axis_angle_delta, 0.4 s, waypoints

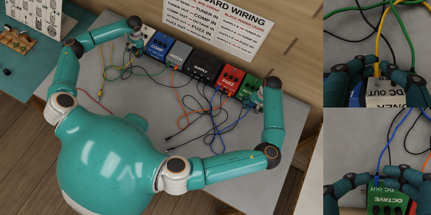R 544 -404 933, 0 -1 -100, -13 99 -1, 19, tips 0 -19 129, 12 17 130, -12 18 130. L 558 256 880, 0 2 -100, 7 100 2, 6, tips 0 12 145, 12 -10 146, -12 -12 147. Base. Camera -135 -241 2087, 37 17 -91, 49 -87 4

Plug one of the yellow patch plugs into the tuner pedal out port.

right position: 0.0 0.0 0.0; gripper: 1.9; thumb: 0.0 0.0 0.0; index: 0.0 0.0 0.0; middle: 0.0 0.0 0.0
left position: 2.2 0.1 0.0; rotation: -0.03 -0.57 0.82 0.1; gripper: 0.0; thumb: 0.0 -2.0 -1.0; index: 0.0 1.4 -0.7; middle: 0.0 1.6 -0.7
base: 0.0 0.0 0.0
